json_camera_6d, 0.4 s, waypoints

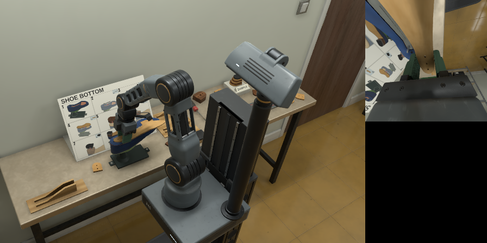R -248 65 1555, -17 77 61, 54 59 -60, 33. Base. Camera 1293, 7 -74 -67
{"arm": {"position": [-0.248, 0.065, 1.555], "rotation": [0.826, -0.226, 0.517, 0.538, 0.591, -0.601], "gripper": 0.033}, "base": [0.000, 0.000, 0.000]}

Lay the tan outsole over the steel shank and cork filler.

{"arm": {"position": [-0.268, 0.053, 1.579], "rotation": [0.821, -0.232, 0.522, 0.545, 0.588, -0.597], "gripper": 0.025}, "base": [0.000, 0.000, 0.000]}
